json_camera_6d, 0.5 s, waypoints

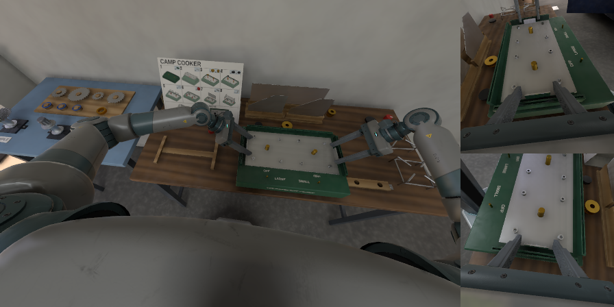R 466 -4 689, -52 38 77, 11 -86 50, 77. L 84 -40 711, 74 40 53, -11 86 -49, 77. Base. Head 8 60. Camera 691, 0 -50 -87
{"right": {"position": [0.466, -0.004, 0.689], "rotation": [-0.846, -0.340, -0.410, 0.106, -0.862, 0.496], "gripper": 0.077}, "left": {"position": [0.084, -0.040, 0.711], "rotation": [0.659, -0.305, -0.687, -0.115, 0.863, -0.493], "gripper": 0.077}, "base": [0.000, 0.000, 0.000], "head": [0.136, 1.047]}

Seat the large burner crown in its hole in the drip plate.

{"right": {"position": [0.470, -0.026, 0.655], "rotation": [-0.842, -0.368, -0.395, 0.141, -0.856, 0.497], "gripper": 0.077}, "left": {"position": [0.069, -0.064, 0.679], "rotation": [0.662, -0.321, -0.677, -0.088, 0.864, -0.496], "gripper": 0.077}, "base": [0.000, 0.000, 0.000], "head": [0.136, 1.047]}
